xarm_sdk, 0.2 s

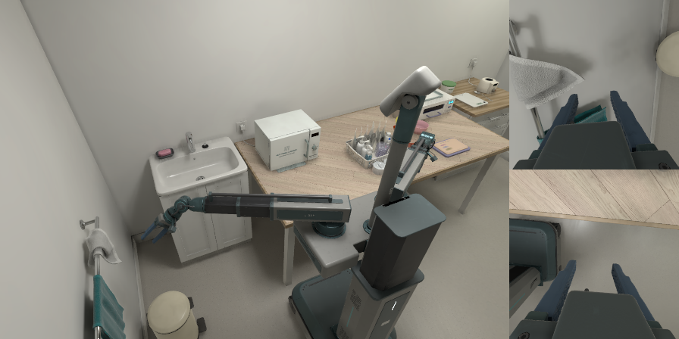R 280 -567 923, -1 1 -100, 0 -100 -1, 56. L 338 931 1010, 1 78 -63, 0 -63 -78, 50. Camera -681 772 2139, 72 -26 -64, -37 -93 -4
right.set_servo_cartesian([279.9, -567.0, 922.8, -179.3, 0.3, 0.0])
right.set_gripper_position(594)
left.set_servo_cartesian([338.0, 931.1, 1010.1, -129.1, -0.3, -0.4])
left.set_gripper_position(535)

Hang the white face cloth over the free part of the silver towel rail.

finish()
